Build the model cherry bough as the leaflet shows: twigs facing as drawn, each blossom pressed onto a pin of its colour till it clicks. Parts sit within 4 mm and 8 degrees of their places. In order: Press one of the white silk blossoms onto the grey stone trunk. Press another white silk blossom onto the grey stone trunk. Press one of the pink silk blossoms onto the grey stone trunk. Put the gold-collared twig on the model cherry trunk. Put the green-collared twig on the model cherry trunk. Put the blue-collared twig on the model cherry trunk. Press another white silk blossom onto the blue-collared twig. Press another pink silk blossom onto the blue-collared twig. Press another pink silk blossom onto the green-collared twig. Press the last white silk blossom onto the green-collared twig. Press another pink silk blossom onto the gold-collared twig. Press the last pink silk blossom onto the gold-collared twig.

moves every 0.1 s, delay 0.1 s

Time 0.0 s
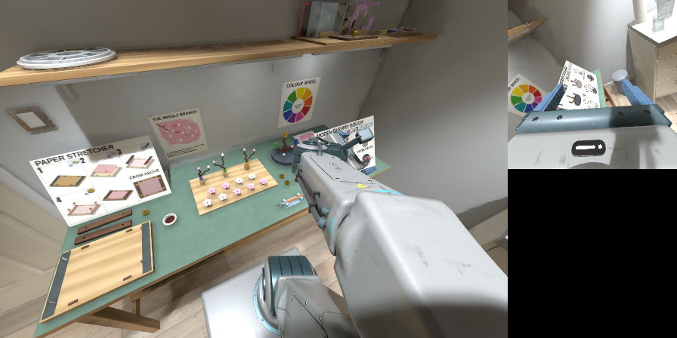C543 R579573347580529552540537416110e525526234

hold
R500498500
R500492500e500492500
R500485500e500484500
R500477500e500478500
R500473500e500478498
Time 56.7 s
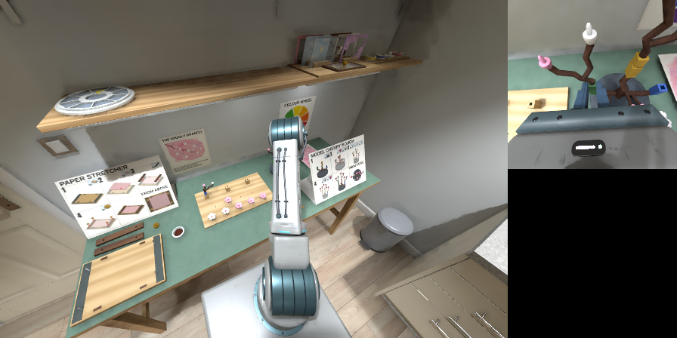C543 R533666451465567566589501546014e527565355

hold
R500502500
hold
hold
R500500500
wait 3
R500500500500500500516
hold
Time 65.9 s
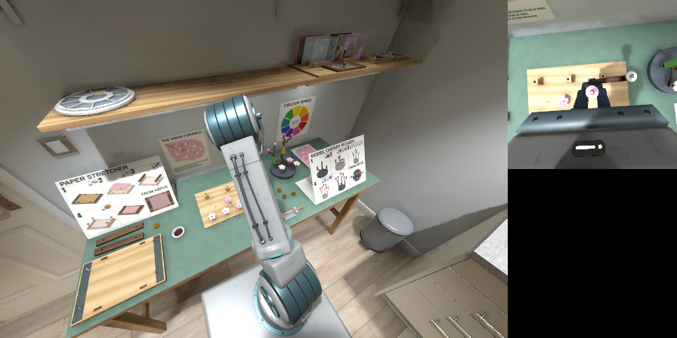C543 R493650417477587543589501546014e495540328

R555487521
R555487522
R555488523
R554490523501500500500
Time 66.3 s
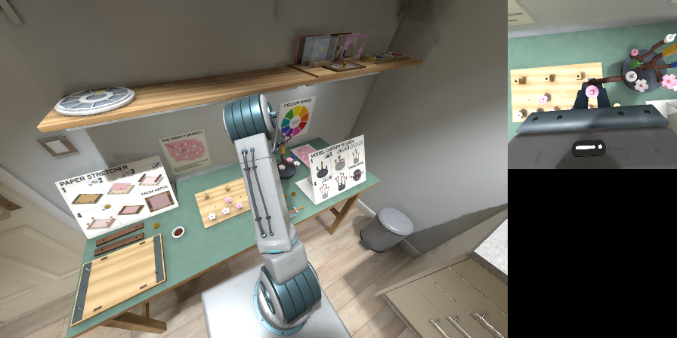C543 R515645426477587543589501546014e504543335

R554492525
R554494526
R553497527
R552500529
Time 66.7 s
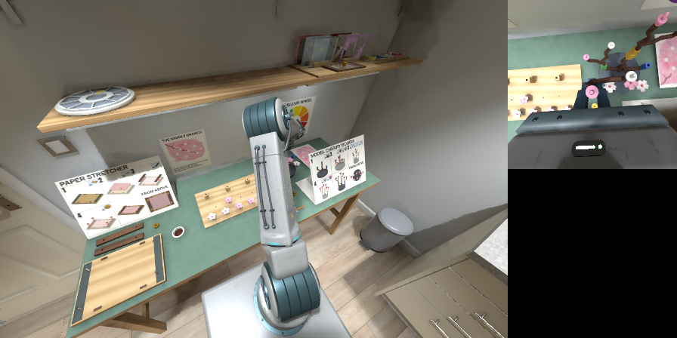C543 R537642436477587543589500546014e514550344

R550504531
R548509533
R542515534
R536520534501500499500
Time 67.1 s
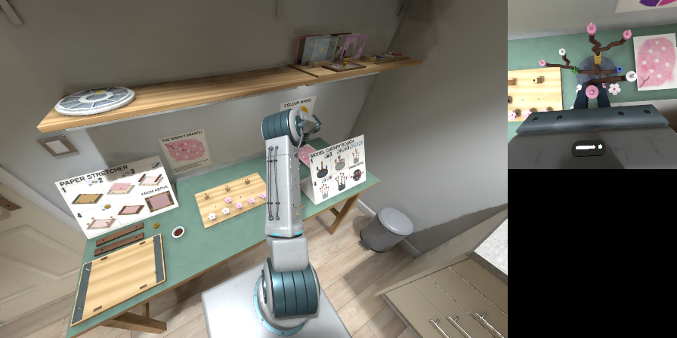C543 R557644449477587543589501546014e528565355

R527526533
R519529531
R509528524
R502522517
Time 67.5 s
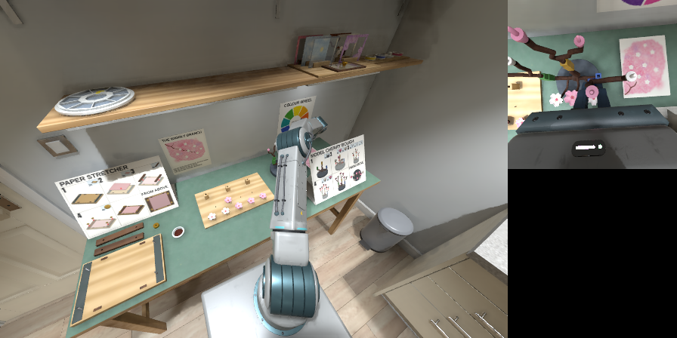C543 R567655461477587543589500546014e538584363

R498514510
R498508506
hold
R499501501
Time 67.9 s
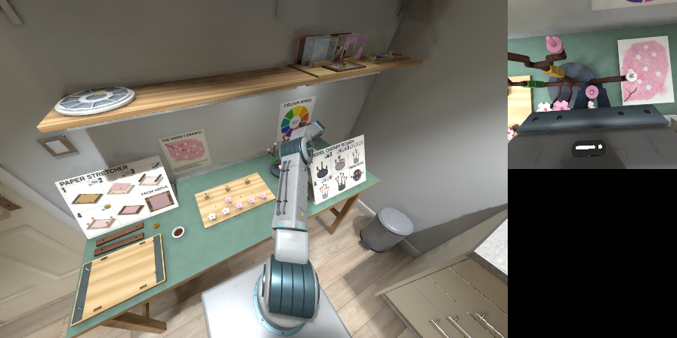C543 R567660465478587544589500546014e540589364

hold
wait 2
R500500500
R500501500
R500503500
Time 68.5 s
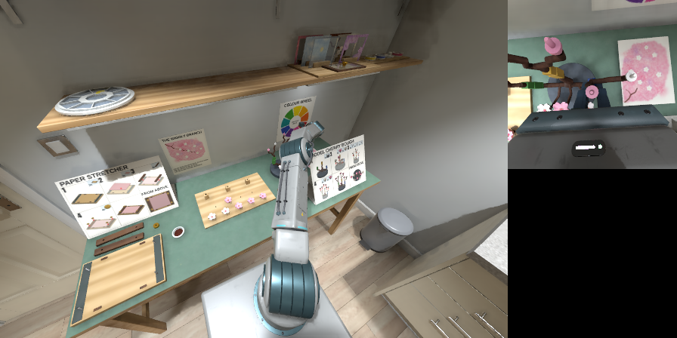C543 R567661466478587544589500546014e540589364

R500504500
R499505500
R499505500
R499506500
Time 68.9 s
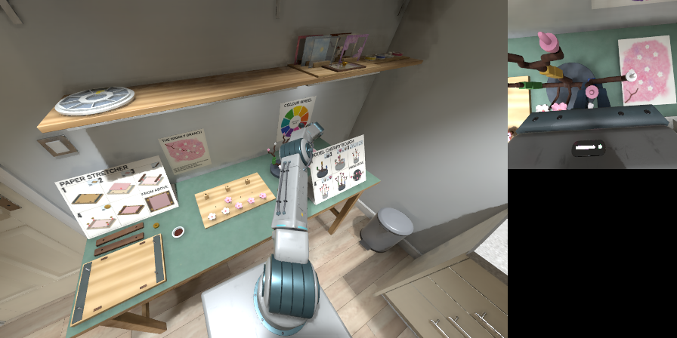C543 R566662466478587544589500546014e540590364

R500506500
R500506500500500501500
R499507500
R499507501
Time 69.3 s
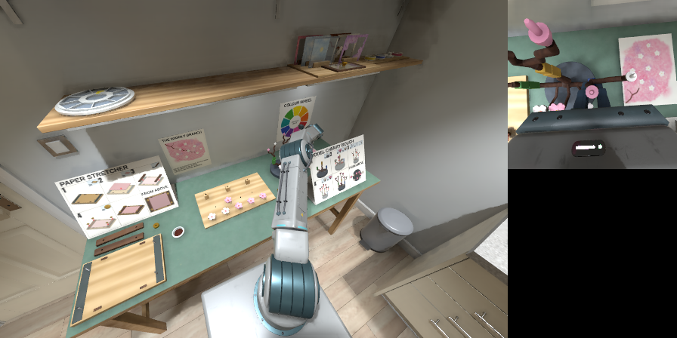C543 R567665465477587544589500546014e540592365

R498506501
R499506501
R499506501
R499507501
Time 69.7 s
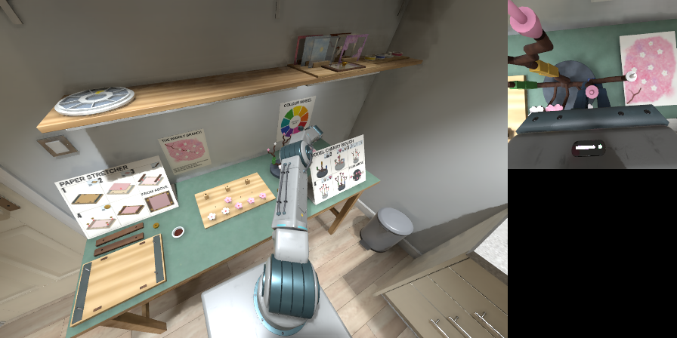C543 R567667466477587544589500546014e540593365

R499507501
R498506501
R498506501
R498506501
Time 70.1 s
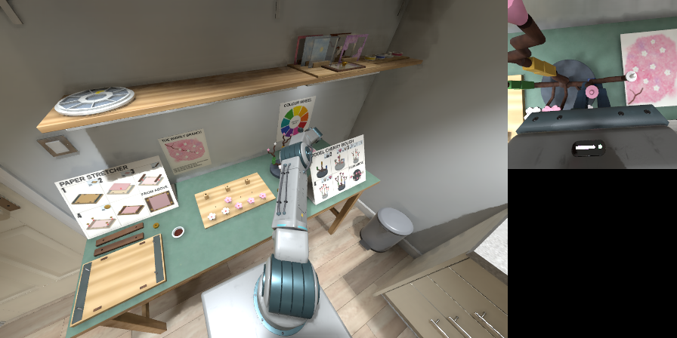C543 R567670466478587544589500546014e540594365

hold
hold
R500500501500500500500
hold
hold
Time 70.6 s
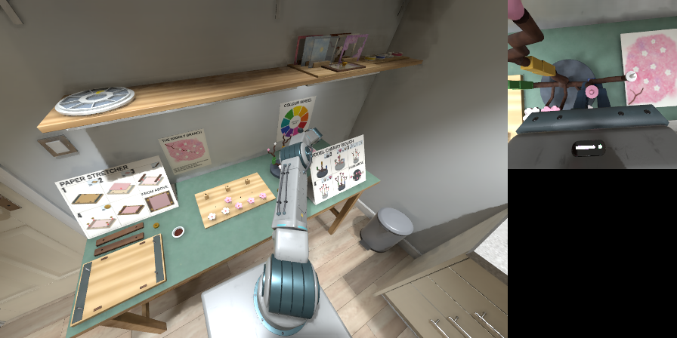C543 R567670466478587544589500546014e540594365

hold
R500500500500500500500
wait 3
R500500500500500500516
hold
hold
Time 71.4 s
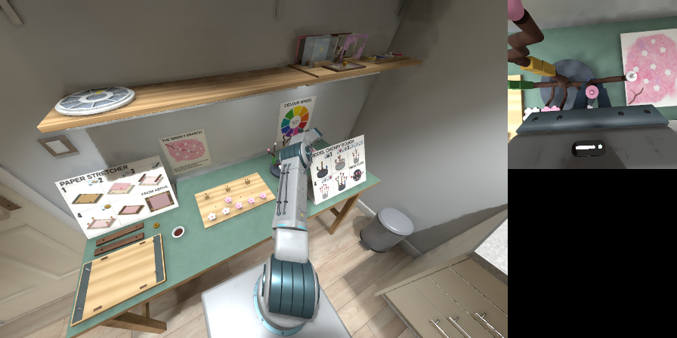C543 R567670466478587544589500545030e540594365

R500500500
R500498499
R501493496
R502486492
R500478486
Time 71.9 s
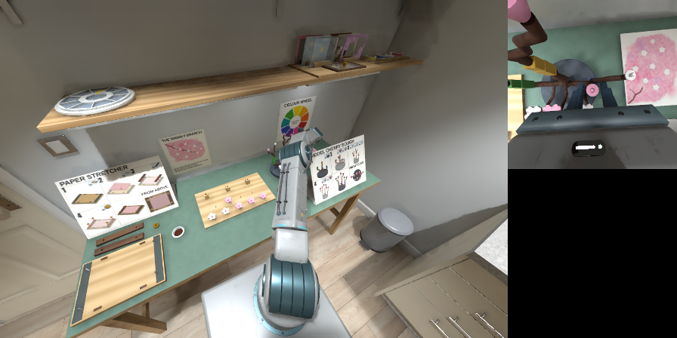C543 R567667464478587544589500545030e540591364

R494474480500499501522
R478476475
R463482472501500501500
R451488472
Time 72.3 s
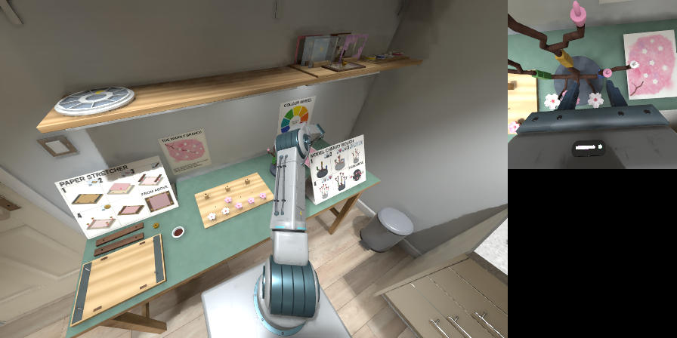C543 R560658455476586545589500546052e530574360

R448493472
R446496472500500501500
R445497472501500501500
R445497472
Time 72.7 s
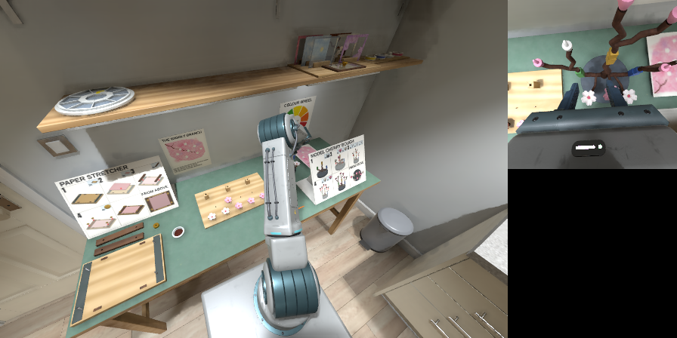C543 R538656443476585546589500546052e517559351

R446499471
R446501472501500501500
R446503472
R447506471501500501500
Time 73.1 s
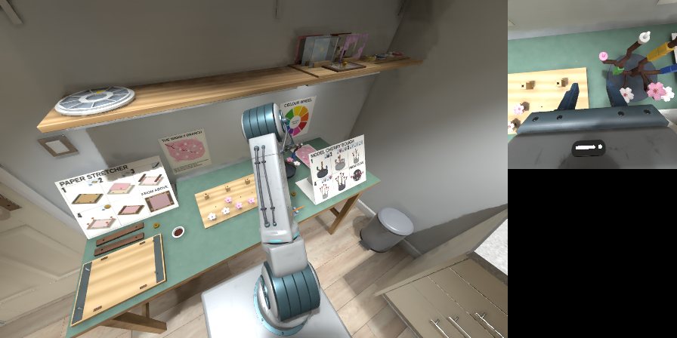C543 R517656432476584548589500545052e507549342

R447510471501499501500
R449515470501499501500
R452519469501500501500
R456521464501500501500e478498489
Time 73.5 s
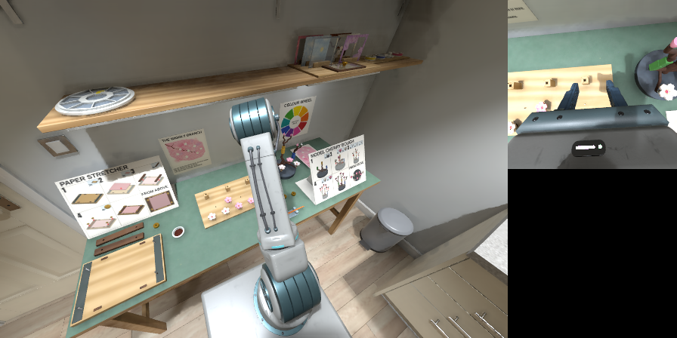C543 R496662419474583549589501546052e501545336

R459522459501500501500e468501488
R464521455501500501500e461503485
R467520453501500501500
R471519451501500501500
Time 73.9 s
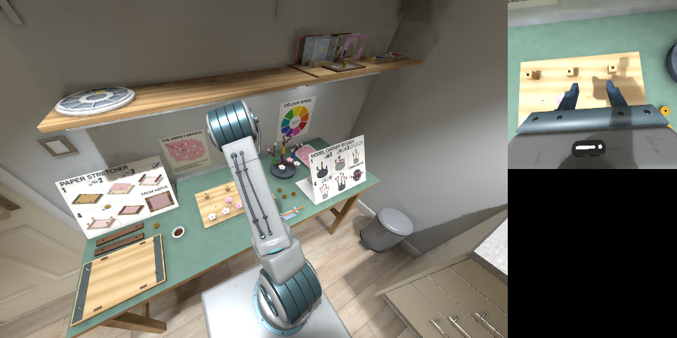C543 R481671401473583550589501546052e487546330

R472517449501500501500
R474517448501500501500
R476517449
R479518454501500500500
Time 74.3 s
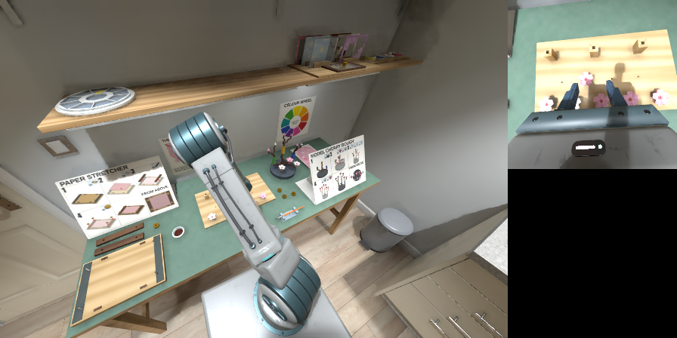C543 R471677381472582551589501546052e470549320

R482520462
R486522477
R490521491
R495516500
